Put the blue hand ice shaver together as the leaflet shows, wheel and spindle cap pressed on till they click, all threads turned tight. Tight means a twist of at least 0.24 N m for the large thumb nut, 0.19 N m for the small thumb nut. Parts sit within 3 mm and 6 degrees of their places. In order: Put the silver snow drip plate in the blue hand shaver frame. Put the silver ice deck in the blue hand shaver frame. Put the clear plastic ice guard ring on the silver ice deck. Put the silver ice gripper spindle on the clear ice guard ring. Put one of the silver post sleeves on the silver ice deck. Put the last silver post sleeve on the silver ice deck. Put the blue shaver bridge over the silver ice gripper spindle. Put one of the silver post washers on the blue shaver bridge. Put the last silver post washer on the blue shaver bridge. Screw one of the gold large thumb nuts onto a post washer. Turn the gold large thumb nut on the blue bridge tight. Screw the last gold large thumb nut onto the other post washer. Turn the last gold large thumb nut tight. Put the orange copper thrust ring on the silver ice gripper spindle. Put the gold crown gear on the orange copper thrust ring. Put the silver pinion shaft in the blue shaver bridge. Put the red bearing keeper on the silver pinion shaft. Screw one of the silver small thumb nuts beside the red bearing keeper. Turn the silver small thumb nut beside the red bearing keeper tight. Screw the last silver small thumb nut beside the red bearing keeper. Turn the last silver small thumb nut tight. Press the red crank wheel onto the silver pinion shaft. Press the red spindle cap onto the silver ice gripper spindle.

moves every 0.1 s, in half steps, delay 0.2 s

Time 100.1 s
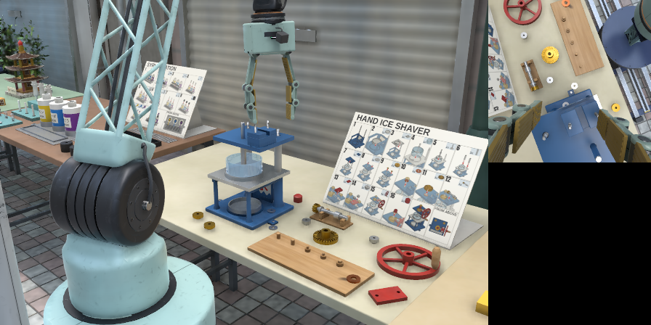C520 R518591592502599488403499478086e473442513

R532512450478576505500
R529520453481574506500
R526530458481572508500
R514542468484570512500
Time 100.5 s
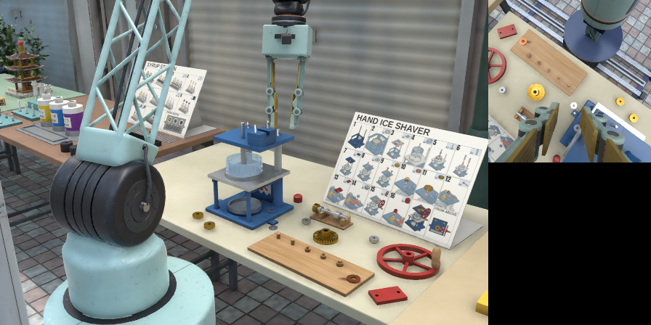C520 R525593581491597476406499534038e483446517

R506550478486570513500
R498556488489572515500
R491558498491574516500
R488560502493576518500
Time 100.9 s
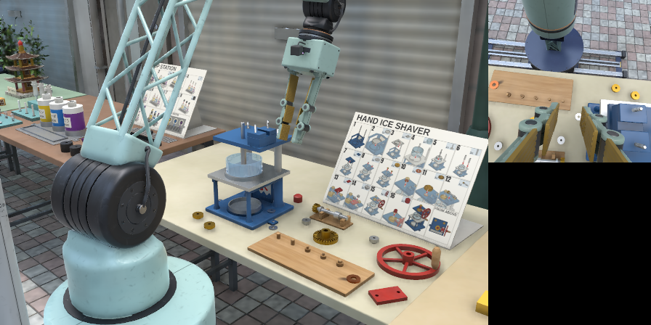C520 R528601574470592476436500577038e496452520

R487560505497576517500
R489560504502576518500
R487558505504578518500
R489556506508578517500
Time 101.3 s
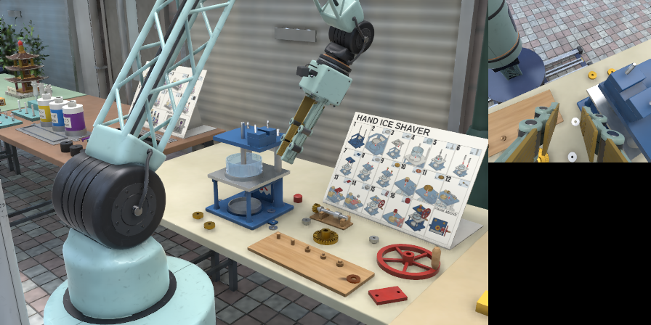C520 R526614575450586492486501599038e510458520

R487556507510576516500
R491554504511570512500
R491550504510562508500
R491550504509554506500
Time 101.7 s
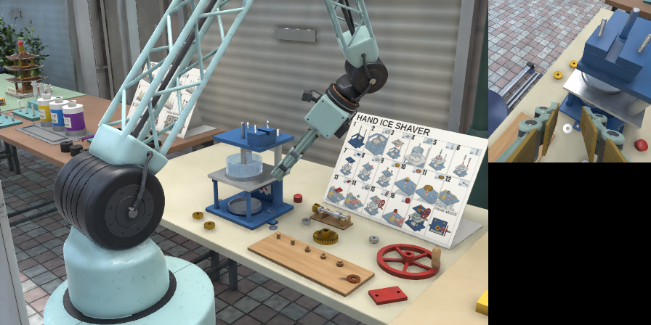C520 R523627576443579524541501591038e521461514

R491562504509546506500
R486572503509540504500
R486574503506530501500
R484568501502516500500
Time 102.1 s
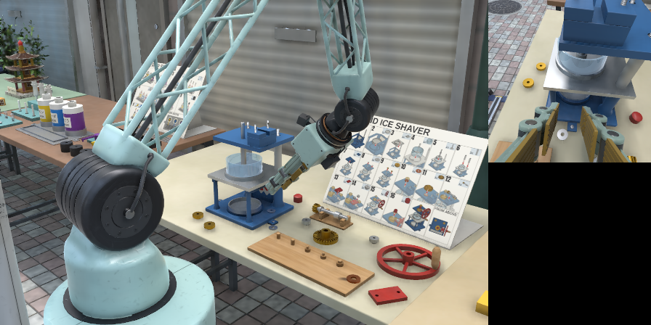C520 R521638577453572550574501568038e529466512

R488556502
R492538502
R494520499
R496508499
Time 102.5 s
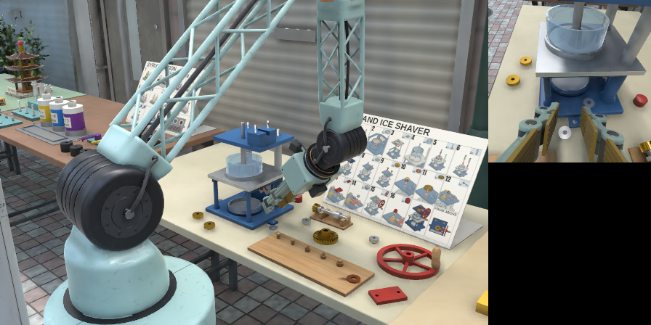C520 R518653578459570559583501556038e538477518

hold
hold
R500518500
R500536502500500498500
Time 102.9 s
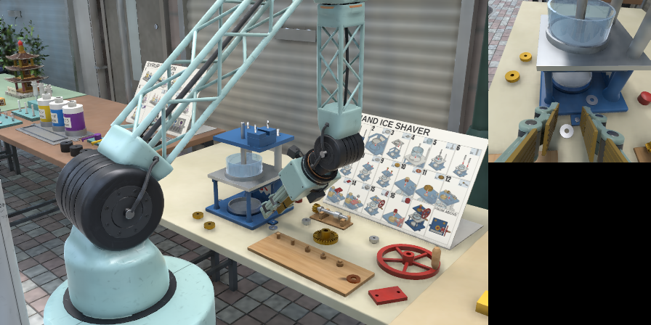C520 R517655578460570559582500557038e539479520

R500544502
R498536500
R500528500
R498520500
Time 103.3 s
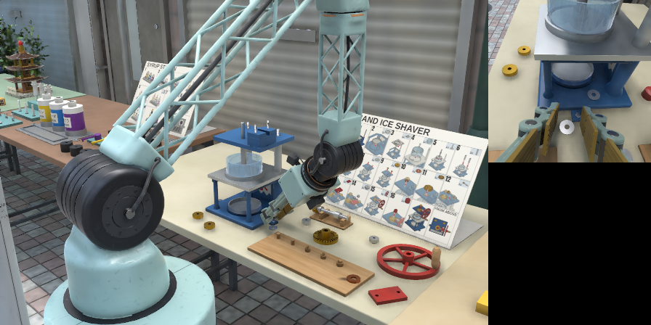C520 R517661578460571558582500557038e542484523

R500510500
R500508500498502498490
R500508500498502498490
R500508500500500500490
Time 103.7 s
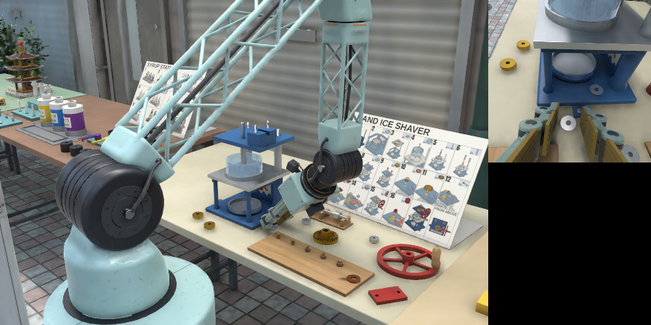C520 R517665578460570559582500557038e545488524

R500506502500500500490
hold
hold
hold
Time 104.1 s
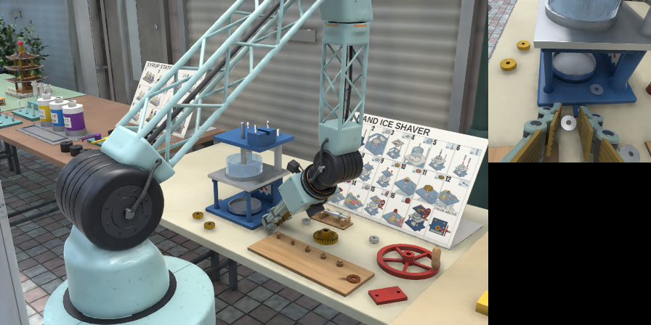C520 R517665578460570559583500556026e545488524

hold
R502494498498500498493
R507478492500500498504
R513450485500500500500
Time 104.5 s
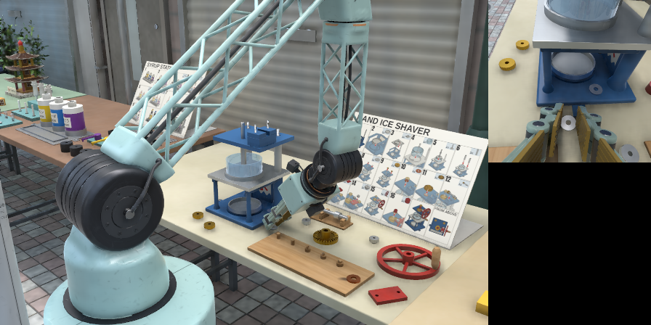C520 R517665578460571559583500556023e545488524

R519428482
R515404485
R509388492
R504376497
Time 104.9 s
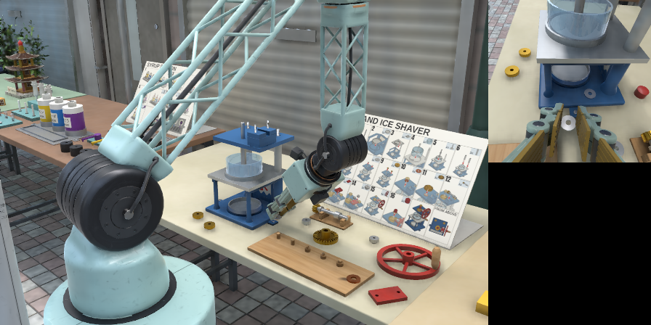C520 R520650575461571559583499556023e537474514

R502372502
R500372502
R498372500
R498380500
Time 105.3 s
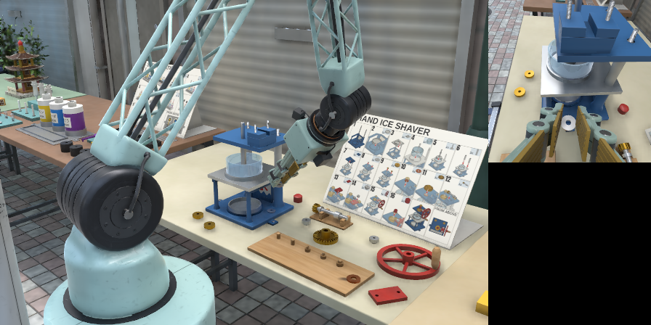C520 R521627575462572558583499556023e523458504

R498390502
R498408509
R495422515
R491438526
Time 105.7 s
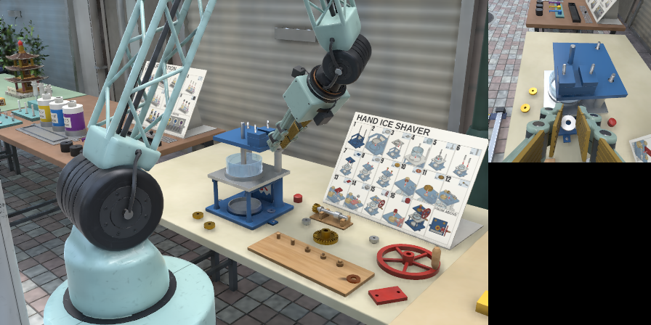C520 R521603575462572558583499556023e504443491

R486450540
R478462562
R472468580
R465480597
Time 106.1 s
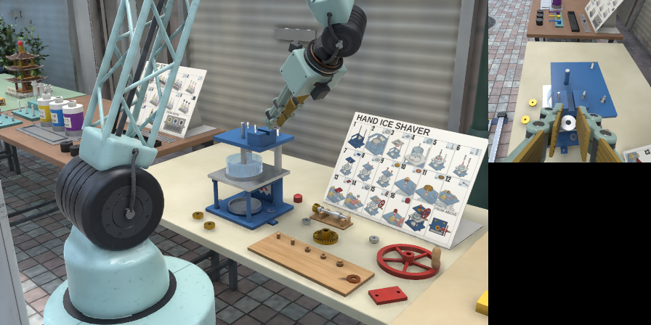C520 R518590581461572558583500556023e494438487

R463492608
R461508615
R457518615
R459526615
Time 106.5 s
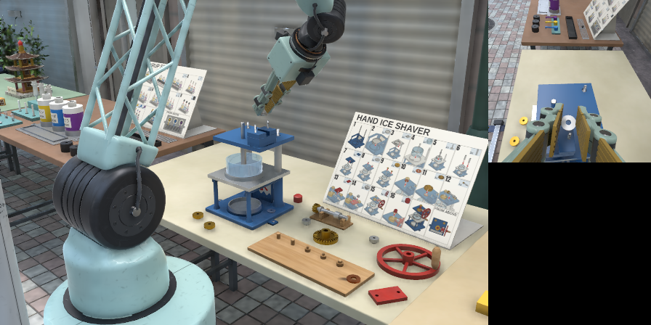C520 R511587602460572556582501557023e489439495

R463528606
R469524588
R476518568
R483512546
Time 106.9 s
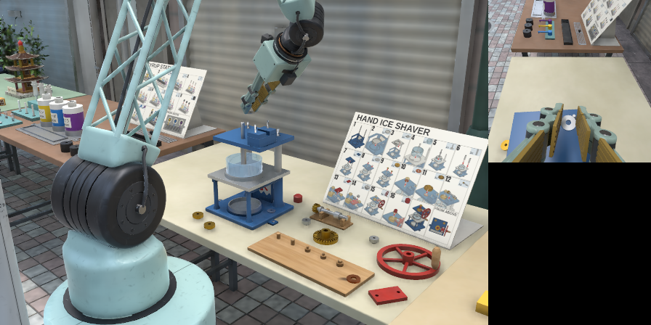C520 R503593625460572556582501557023e489445510

R490508529
R495502513
hold
hold
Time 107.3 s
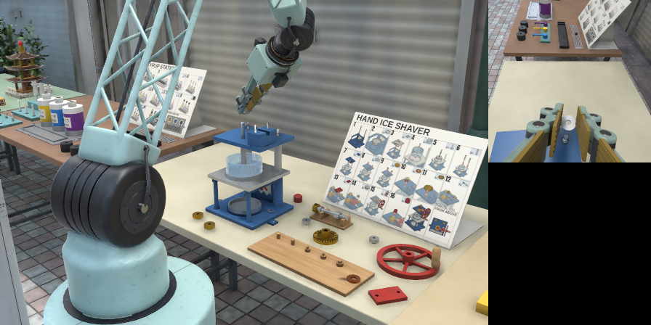C520 R499595634460571558583500556023e488448518

hold
R508512488
R512522479
R510526481502500502500
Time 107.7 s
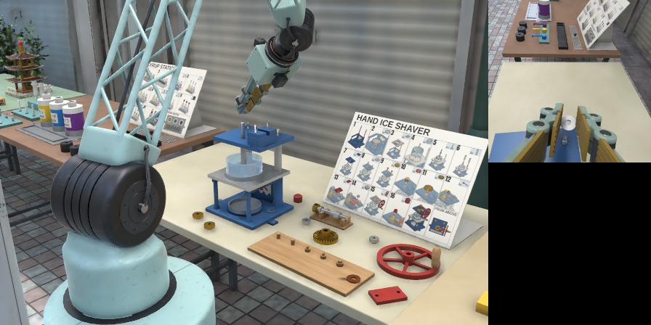C520 R499595634460571558583500556023e488448518

R506522491
R504514497
R500504498498500498500
R500500498498500498500
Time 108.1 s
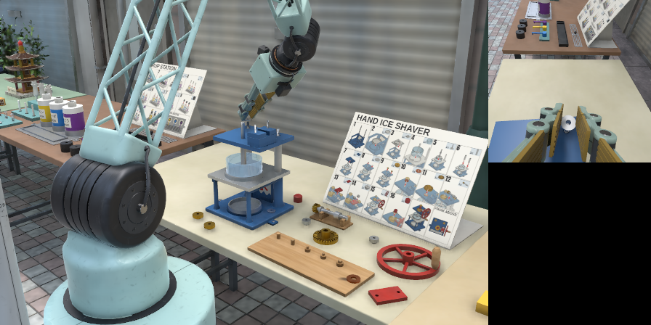C520 R501600631460570559583500556023e492450519

R500500500
hold
hold
R500502500
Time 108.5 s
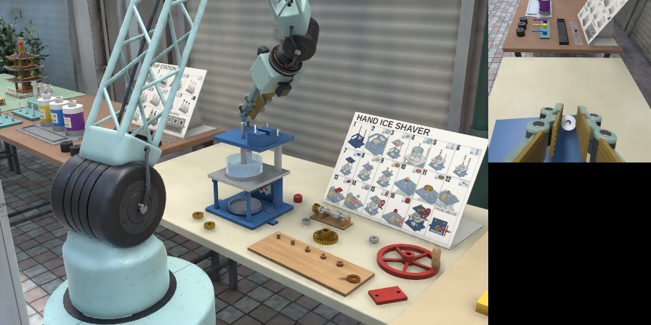C520 R501600631460571558583500556023e491450519

R498504500
R498506500
R500508500
R500508500
R500508500
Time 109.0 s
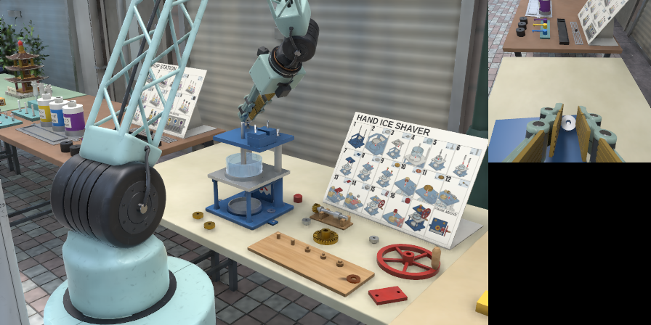C520 R501601631460571559583500556023e492450519

R500508500
R500508500
R500510500
R500510500
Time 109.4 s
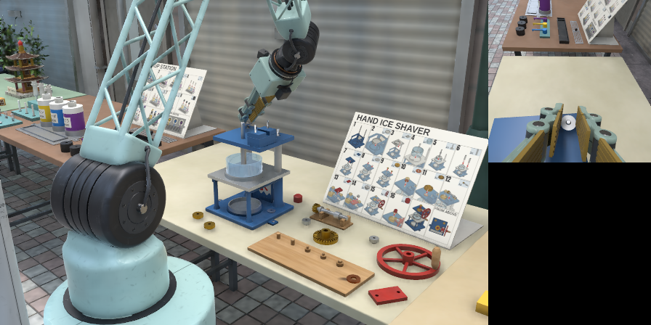C520 R501603631460571559583500556023e492451520

R500510500
R500508500
R500508500
R500508500
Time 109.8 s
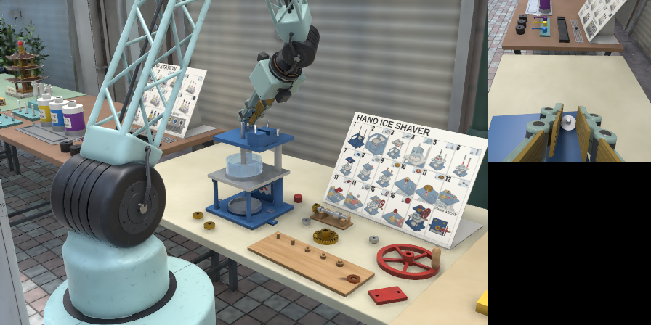C520 R501605631460571559583500556023e493452522

hold
hold
R500500500
hold
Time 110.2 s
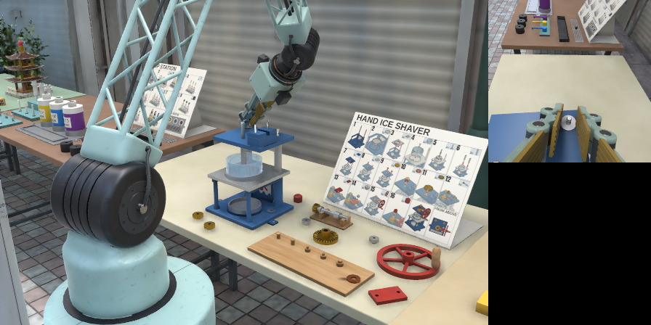C520 R501606631460570559583500556023e494452522

hold
hold
R500500500500500500515
hold
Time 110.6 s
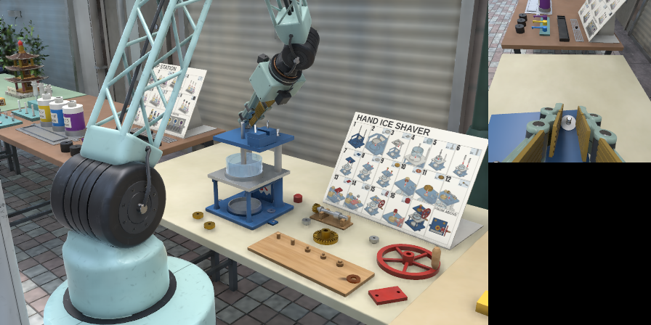C520 R501606631460571559583500556023e494452522

hold
hold
hold
hold
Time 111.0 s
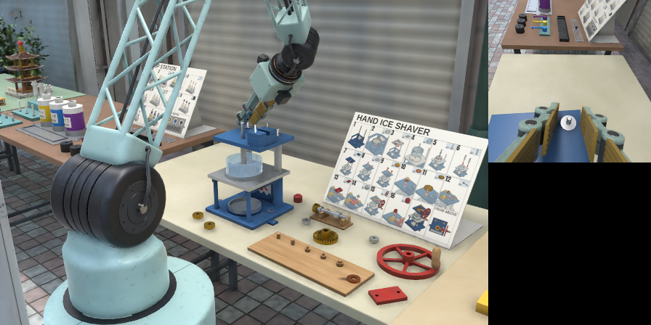C520 R501606631460571559583500556039e494452522

R500484500
R500466500
R503446495
R507440492500500500495
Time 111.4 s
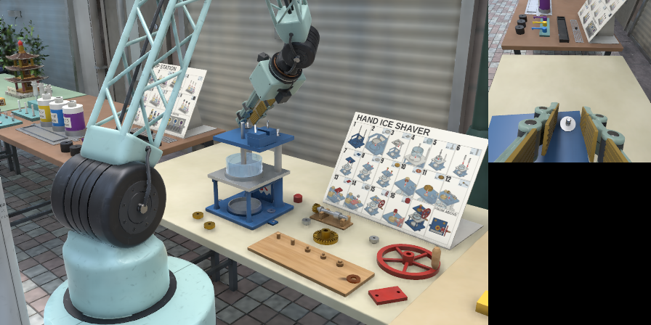C520 R501603631460571559583500556039e493452521

R513444483
R519456475
R528468466500498502500
R536478456
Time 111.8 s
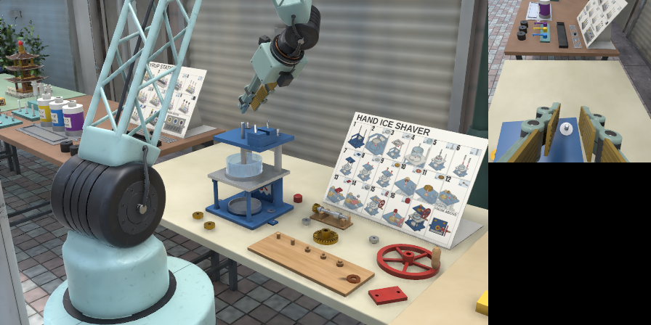C520 R503592628461571559583499556034e489446514

R549490441503498504500
R560498424505496503500
R571506410505494505500
R574508405503494505500
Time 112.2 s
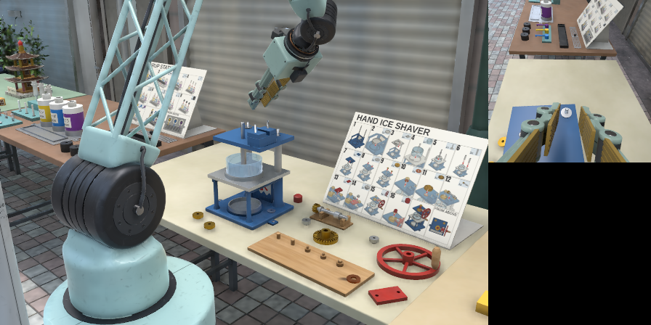C520 R512588617459569560582499557034e491444506

R571508409503494504500
R561506420501494504500
R552510434501496504500
R542516446500496502500
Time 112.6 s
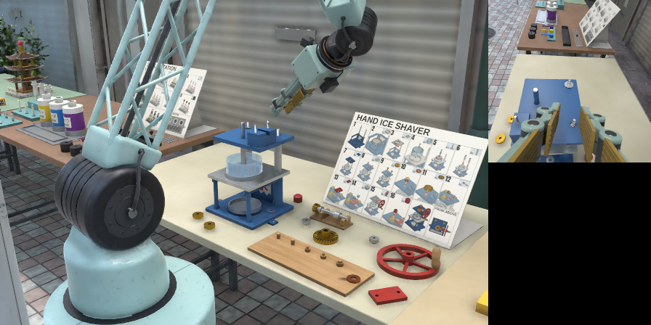C520 R527589598456565562581499559034e502445498

R530526457
R521538465498496502500
R512550477500496502500
R503562487500498502500
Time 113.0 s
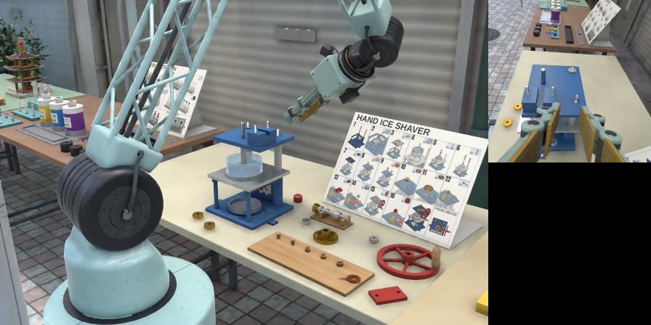C520 R535592587454564562579499561034e510447493

R491580496500498502500
R484598501502496502500
R478614505505496503500
R476620503503496504500
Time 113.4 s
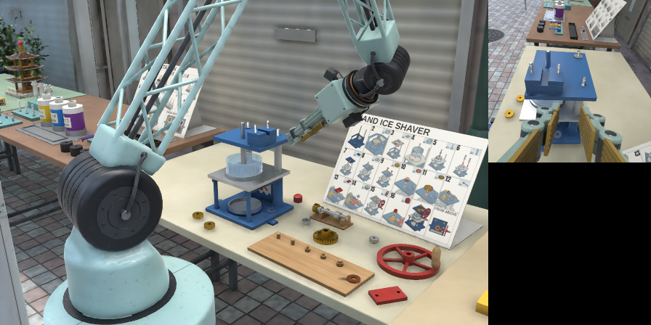C520 R535607585451562562578500562034e521454497

R478616505502498502500
R477608507
R476598513
R474588520498500498500
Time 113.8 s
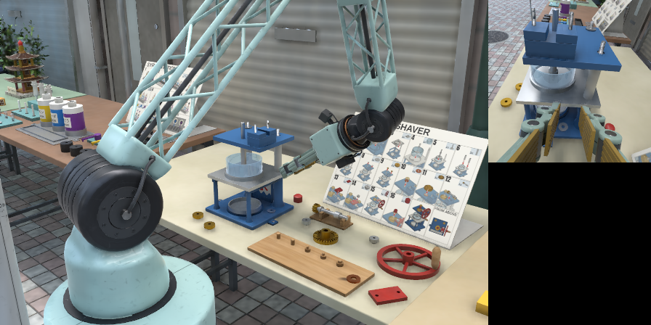C520 R530632586447558562576500565034e537471509

R472572524
R475558526
R480538523
R487522515
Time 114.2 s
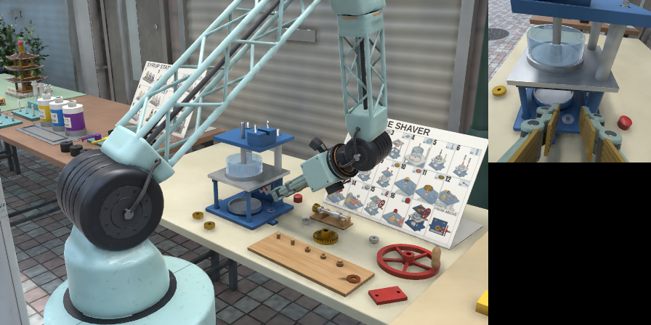C520 R524650590446558562576501565034e545485520

R493508506
hold
hold
hold
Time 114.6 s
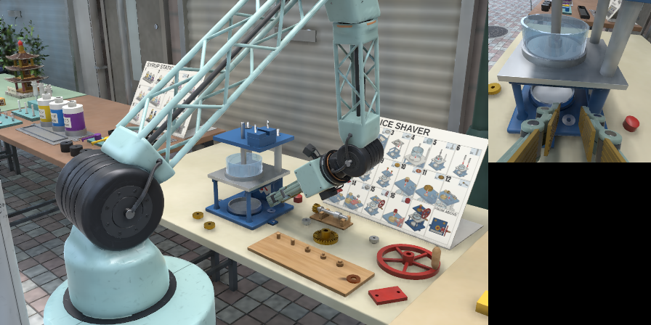C520 R522654593447558562576500565034e546489525

R492514512
R484526522
R481534525
R484530520
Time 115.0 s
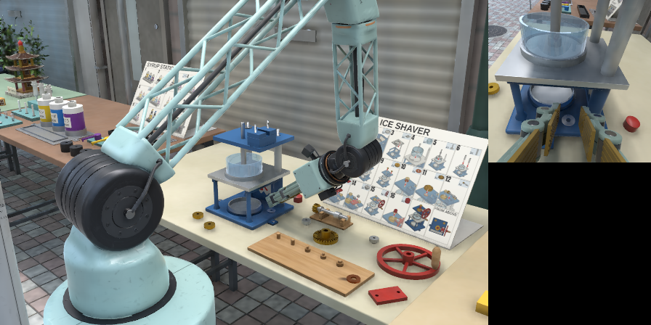C520 R521656594447559562576500565034e545490526

R490526512
R493518506
R498508502
hold
